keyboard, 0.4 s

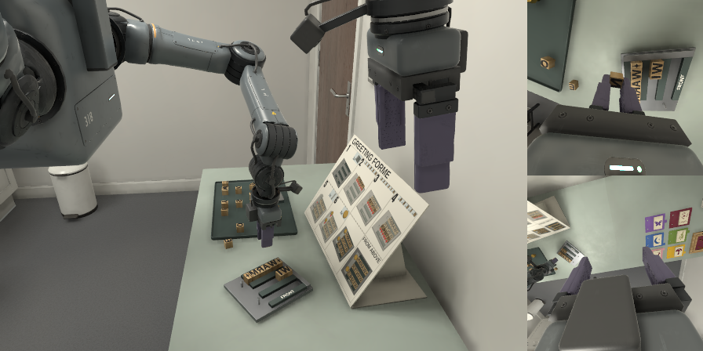R 143 164 365, 15 99 -1, 5 -1 -100, 94. L -11 608 840, -4 99 12, 32 12 -94, 21. Base. Camera 697, -1 45 89, 100 2 0

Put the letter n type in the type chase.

L> d15 f10 s69 q13 x9
